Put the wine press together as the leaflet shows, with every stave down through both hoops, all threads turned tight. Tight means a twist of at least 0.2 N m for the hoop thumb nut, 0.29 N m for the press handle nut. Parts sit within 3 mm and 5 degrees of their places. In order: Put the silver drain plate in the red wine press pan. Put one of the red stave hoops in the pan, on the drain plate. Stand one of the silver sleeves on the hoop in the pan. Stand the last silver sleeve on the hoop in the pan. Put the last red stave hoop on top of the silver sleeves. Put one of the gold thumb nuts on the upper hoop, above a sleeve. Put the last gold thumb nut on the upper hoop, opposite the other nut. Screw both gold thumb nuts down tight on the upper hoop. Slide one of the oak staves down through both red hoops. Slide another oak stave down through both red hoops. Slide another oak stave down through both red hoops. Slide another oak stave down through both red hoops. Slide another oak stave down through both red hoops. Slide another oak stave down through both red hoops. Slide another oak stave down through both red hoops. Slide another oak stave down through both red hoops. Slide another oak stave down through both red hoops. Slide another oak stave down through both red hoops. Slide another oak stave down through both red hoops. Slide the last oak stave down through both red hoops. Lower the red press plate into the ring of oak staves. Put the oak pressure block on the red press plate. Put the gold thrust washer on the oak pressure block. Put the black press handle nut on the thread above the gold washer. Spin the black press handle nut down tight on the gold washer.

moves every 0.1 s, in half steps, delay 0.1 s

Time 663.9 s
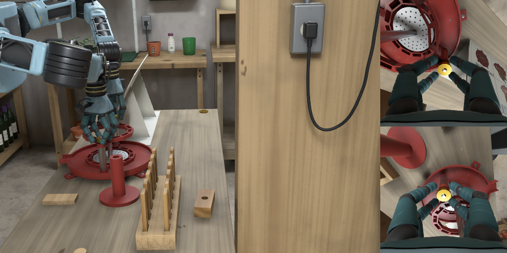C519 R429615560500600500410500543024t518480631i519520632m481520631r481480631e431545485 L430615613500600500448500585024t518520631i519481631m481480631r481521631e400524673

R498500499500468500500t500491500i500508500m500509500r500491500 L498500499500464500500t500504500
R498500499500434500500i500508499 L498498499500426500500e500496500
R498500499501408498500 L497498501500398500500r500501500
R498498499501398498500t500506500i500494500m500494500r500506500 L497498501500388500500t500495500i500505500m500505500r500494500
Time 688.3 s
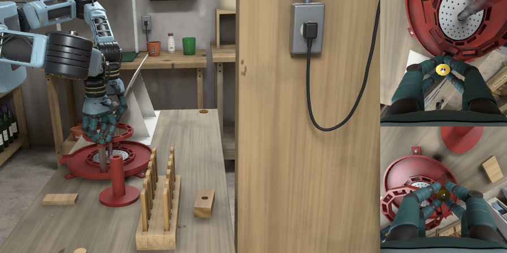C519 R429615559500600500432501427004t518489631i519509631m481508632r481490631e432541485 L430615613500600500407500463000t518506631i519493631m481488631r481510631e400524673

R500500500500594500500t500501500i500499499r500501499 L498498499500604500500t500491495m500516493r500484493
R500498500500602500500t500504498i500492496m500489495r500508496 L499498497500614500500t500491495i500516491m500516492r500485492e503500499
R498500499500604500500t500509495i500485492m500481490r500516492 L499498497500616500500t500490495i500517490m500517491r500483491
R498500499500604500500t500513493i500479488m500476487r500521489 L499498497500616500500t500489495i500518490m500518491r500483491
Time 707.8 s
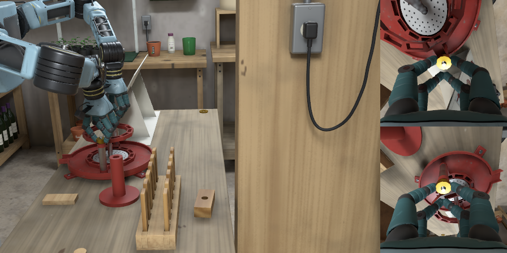C519 R430615563508598517410500543022t517481630i519519631m481504630r481494630e428547479 L432616617500600500413500550021t519519630i519482631m481495632r481506631e399524675

Rt500495500i500505500m500505500r500495500 Lt500504500i500495500m500495500r500505500
Rt501489501i500509500m500519500r500483500 Lt499511500i500489500m500480499r500518499
Rt501491501i500509500m500519500 Lt499512501
Rt501497501i500504500r500486500 L498498499t499507501i500496500r500514500
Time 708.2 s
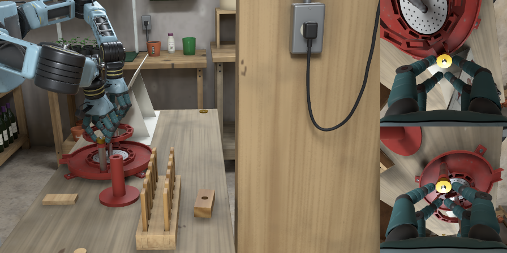C519 R431615564508598516410500544036t518473630i519525631m481514631r481484631e428547480 L433616617500600500414500550035t519527630i519475631m481485632r481515631e398524675

Rt501503500i500499500m500508500 Lt500498501i500501500r500507500
Lt500494500
Rt500502500
hold
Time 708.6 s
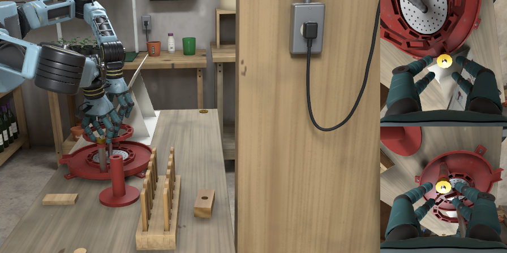C519 R431615564508598516410500544037t519474631i519527631m481525631r481474631e428547480 L433616617500600500414500550038t518528631i519474631m481474631r481525631e398524675

R498496499 L498496499t500499500
R498480499 L498480499
R499460496500504500500t500505500i500496500m500495500r500504500 L498460499500506500500t500496500i500504500m500505500r500495500
R511446474498520499500 L497436503500528500500t500496500
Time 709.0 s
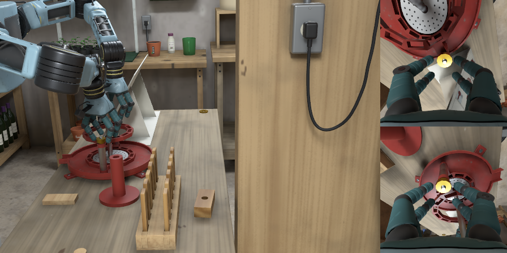C519 R431613564508598516410500544036t518474631i519526631m481525631r481474631e428546479 L433614617500600500414500551036t518526631i519474631m481474631r481526631e398523676

R525438447497540501500i500495500r500504500 L494418506500556500500t500496500i500504500r500495500e473462516
R537434424497558503500t500504500i500496500m500495500r500504500 L491408520500582500500t500496500i500504500m500504500r500496500e462462523
R542430411497570503500t500504500i500496500r500504500 L485412537502598501500i500506499m500506499r500494499
R547434404496578505500t500503499i500495499m500495499r500505499 L478428556502604501500t500488496i500518494m500518494r500482493
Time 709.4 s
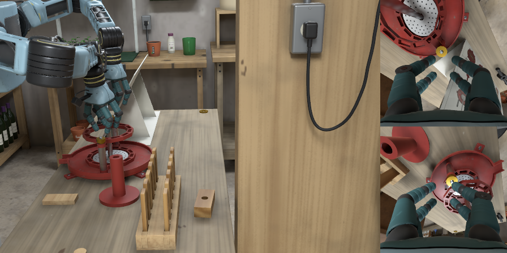C519 R436602554511599513424500565025t518480631i519521631m481520631r481479631e422540469 L432600619501600500437501578026t518521631i519479631m481479631r481520631e391517680

R550442401496582505500t500511496i500483494m500483493r500517494 L473450571502606501500t500496499i500505498m500506498r500494498
R553454398496586505500t500503500i500495499m500495499r500505499 L472472579501606503500t500501501i500498501m500497501r500504501e428512549
R557468393495592507500t500508498i500488496m500487496r500512496 L471488581501606503500e427518544
R558482389495596507500t500495502i500507503m500509503r500493503 L471496581502606501500e427524540
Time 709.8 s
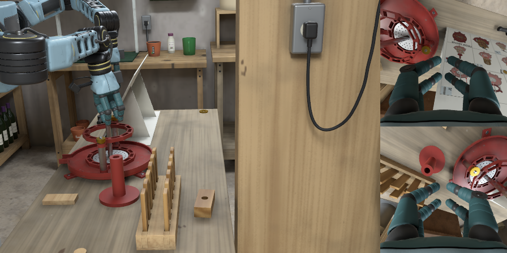C519 R445592536512599506465499594008t518487629i519511628m481510628r481489628e412537460 L428591632501600499497501600015t518517630i519485629m481486629r481514629e377519690

R559492387497600508500 L470500580502606501500r500503501e426528535
R558500385500600506500t500494502 L468502584504606501500
R558504385500602506500 L467502588504606501500
R558506385500600506500m500502501 L465502594502606501500
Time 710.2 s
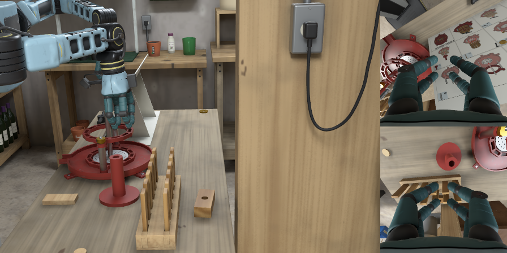C519 R455591516509600499525499597018t518483631i519516631m481517630r481483631e404536454 L423591646500600499558500581021t518519631i519482631m481481631r481519631e363525696

R560508385501600504500 L465502598502604501500
R560514385503596503500 L467504594502594501500
R557522386503592503500 L471504583503580499500
R557530386503588503500e500500500 L479502554502550501500
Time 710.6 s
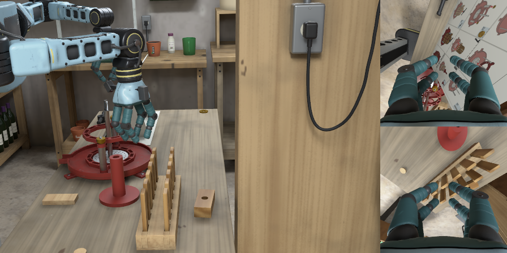C519 R466593496503600497575499566019t518482631i519517631m481518631r481483631e402537453 L417591663500600499595500533021t518519631i519482631m481481631r481519631e347533698

R556536388504584501500e509502503 L489500526504524501500
R556544390502578501500e514504507
R552550395503572499500e519510511 L497502501502502501500
R541554415501558498500
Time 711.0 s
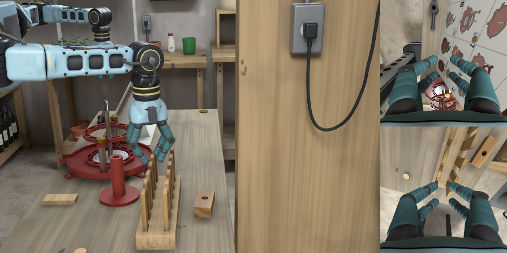C519 R476600477500600500598500521019t518482631i519517631m481518631r481483631e404537454 L415592668500600500599500517021t518519631i519482631m481481631r481519631e345534698

R528556440501540498500
R513540469499522497500
hold
hold
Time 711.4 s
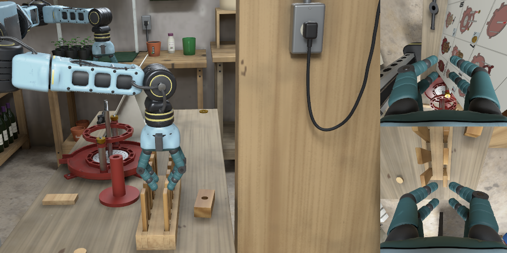C519 R481608467500600501600500498019t518482631i519517631m481518631r481482631e406539456 L415592668500600500599500517021t518519631i519482631m481481631r481519631e345535698

R498500499
hold
R498502499 L498498499
R500516500
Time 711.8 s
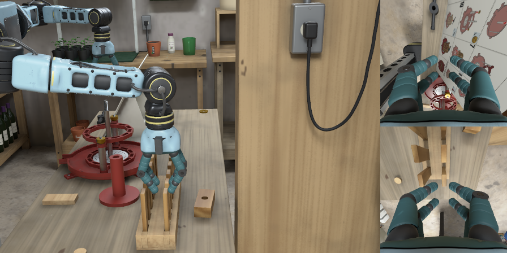C519 R481608466501600500600499497019t518482631i519517631m481518631r481482631e406539455 L415592668500600500599500517021t518519631i519482631m481481631r481519631e345534698

R501532503500502500500
R501542503
R499540502
R498526499
